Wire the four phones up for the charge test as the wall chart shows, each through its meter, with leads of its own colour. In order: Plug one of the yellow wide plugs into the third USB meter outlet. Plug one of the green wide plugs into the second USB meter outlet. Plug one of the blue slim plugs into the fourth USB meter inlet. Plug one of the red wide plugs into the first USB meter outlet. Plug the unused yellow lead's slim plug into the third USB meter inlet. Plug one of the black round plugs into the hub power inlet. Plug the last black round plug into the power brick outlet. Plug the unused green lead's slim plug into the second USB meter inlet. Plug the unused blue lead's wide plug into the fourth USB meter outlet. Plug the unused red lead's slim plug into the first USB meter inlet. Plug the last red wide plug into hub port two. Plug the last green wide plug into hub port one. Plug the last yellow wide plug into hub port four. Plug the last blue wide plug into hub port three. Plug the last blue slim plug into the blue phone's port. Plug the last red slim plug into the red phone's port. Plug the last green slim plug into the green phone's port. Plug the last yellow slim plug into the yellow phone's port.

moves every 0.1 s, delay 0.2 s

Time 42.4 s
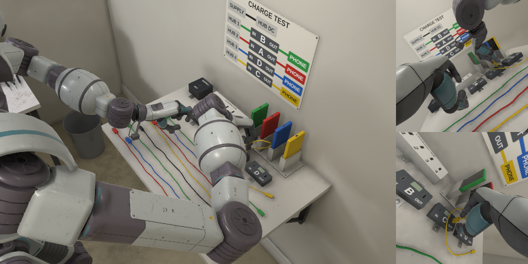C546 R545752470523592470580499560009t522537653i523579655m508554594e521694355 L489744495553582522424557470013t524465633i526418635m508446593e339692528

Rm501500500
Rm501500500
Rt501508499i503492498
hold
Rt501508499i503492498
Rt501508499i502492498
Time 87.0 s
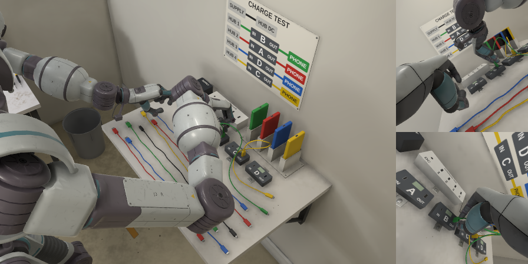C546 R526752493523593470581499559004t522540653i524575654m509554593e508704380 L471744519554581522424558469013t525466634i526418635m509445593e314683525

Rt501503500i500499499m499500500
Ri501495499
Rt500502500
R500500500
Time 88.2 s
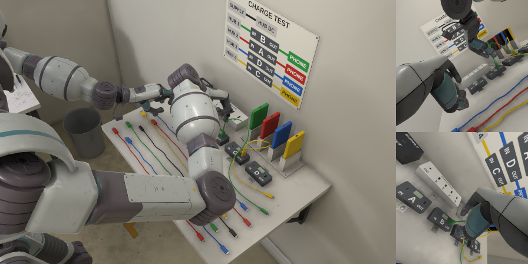C546 R523740496523593470581500559020t521530653i523587655m509555593e508701383 L471744520554581522425558470013t525466634i526418635m509445593e314683525

R481481486510500509500
R481492477513500511500
R479497473514500511500
R478500472514500511500e496523455
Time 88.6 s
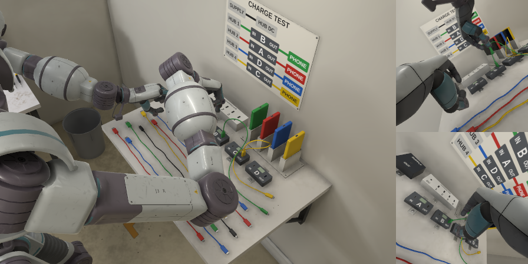C546 R514728494516597479580500560020t521530653i523586655m509554593e510700381 L471744520554581522425558469013t525466634i526418635m509445593e314683525

R478501474513500511500e495520457
R486501484509500507500
hold
hold
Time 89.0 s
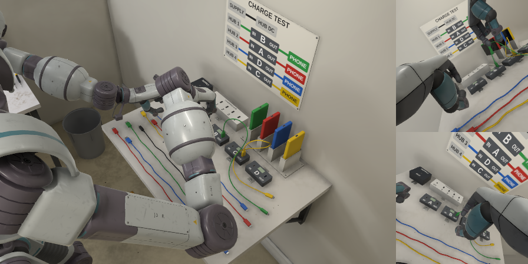C546 R504728483501600500580499560020t521530653i523586655m509554593e508710361 L471744519554581522425558470013t525466634i526418635m509445593e314683525

R500502501
hold
hold
hold
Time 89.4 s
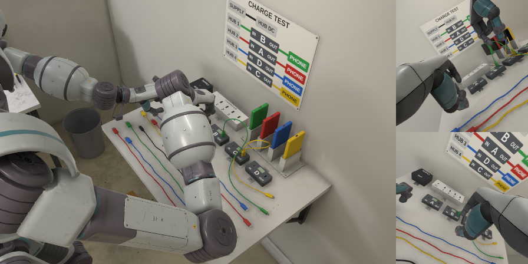C546 R504728484501600500580500560020t521530653i523586655m509554593e508710361 L471744520554581522424558469013t525466634i526418635m509445593e314683525

Rt500499501i500502501
Rt500490502i499513502
Rt500475502i499528501
Rt500466500i499532499
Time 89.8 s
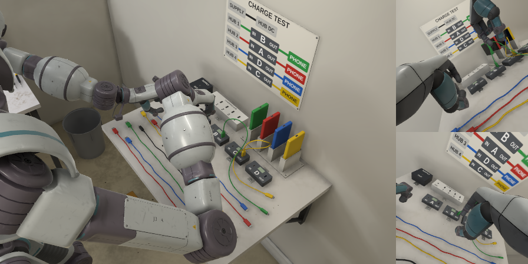C546 R504728483501600500580500560022t521529653i523588655m509554593e508710361 L471744520554581522424558470013t525466634i526418635m509445593e314683525

Rt500468497i500528496
hold
hold
Rt500497499
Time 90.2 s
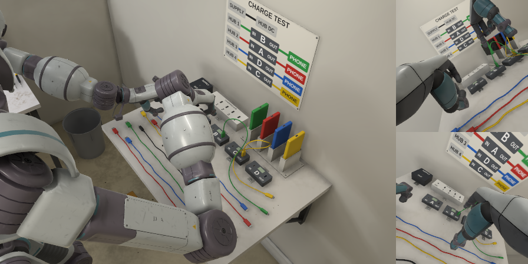C546 R504728483501600500580500560078t521491653i521626654m509554593e508710361 L471744520554581522424558470013t525466634i526418635m509445593e314683525

hold
Lt500501501i500498502
Lt500507509i498489512
Lt500521518i496471518
Lt499538517i497461514
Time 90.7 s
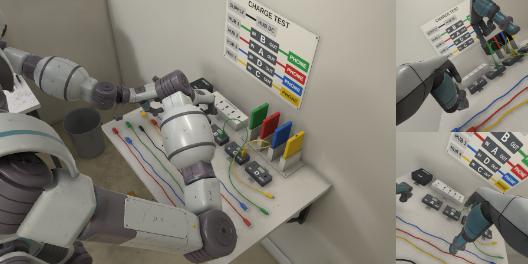C546 R504728483501600500580500560085t521486652i522629653m509554593e508710361 L471744520554581522424558470015t525466635i525417637m509445593e314683525

Lt500538508i499469504
Lt497525500i500487499
Li500495499
Lt498503499
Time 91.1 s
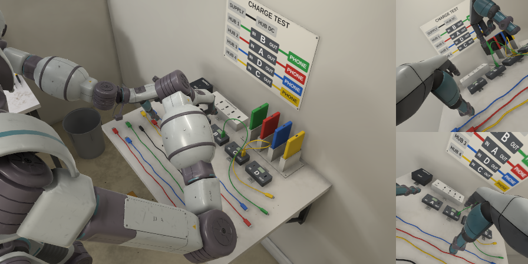C546 R504728483501600500580500560085t521486652i522629653m509554593e508710361 L471744520554581522424558469078t524508654i522374654m509445593e314683525

hold
R505501491t500508501i500497501 L504493495497500500500t500496501i500504501
R515502475t501512502i500494502 L510480486491500501500t500492501i500508501e509491509
R524502459t500513501i500491502 L518470476486500501500t500490501i500510501e516489512
R529502450t500511500i500489501 L524468469483501501500t500490500i500507499
